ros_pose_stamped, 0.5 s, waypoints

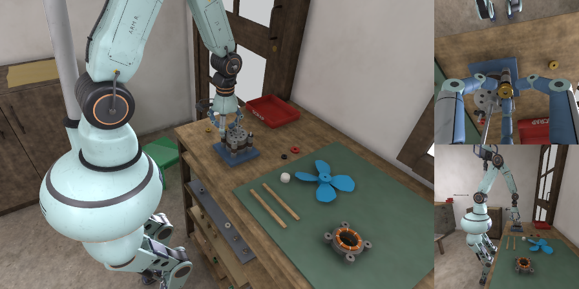R 339 4 96, 1 0 -100, 64 77 0, 34, tips 0 -25 133, 21 12 133, -21 13 133. Base. Camera -101 -642 666, 42 65 -63, 85 -53 1
pose: {position: {x: 0.3386, y: 0.0037, z: 0.0963}, orientation: {x: 0.341, y: 0.940, z: 0.001, w: 0.003}}
gripper: {position: 0.0339}
thumb: {thumb_x: 0.0000, thumb_y: -0.0254, thumb_z: 0.1326}
index: {index_x: 0.0214, index_y: 0.0122, index_z: 0.1325}
middle: {middle_x: -0.0214, middle_y: 0.0128, middle_z: 0.1327}
base: {forward: 0.0000, left: 0.0000, turn_left: 0.000}

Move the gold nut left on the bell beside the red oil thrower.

pose: {position: {x: 0.3387, y: 0.0037, z: 0.0964}, orientation: {x: 0.342, y: 0.940, z: 0.001, w: 0.003}}
gripper: {position: 0.0062}
thumb: {thumb_x: 0.0000, thumb_y: -0.0178, thumb_z: 0.1302}
index: {index_x: 0.0137, index_y: 0.0073, index_z: 0.1294}
middle: {middle_x: -0.0134, middle_y: 0.0074, middle_z: 0.1289}
